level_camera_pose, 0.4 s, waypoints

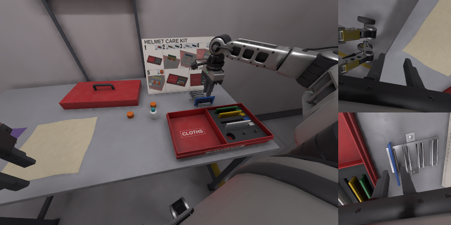R 189 324 472, 0 100 0, -19 0 98, 24. L -313 261 80, 0 100 0, -48 0 88, 40. Base. Head -28 45. Camera 413, 0 70 71, 100 0 0
R547581368500600500481500598024 L422565270500600500452500588040 B500500500 E500500

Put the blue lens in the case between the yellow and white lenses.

R547591368
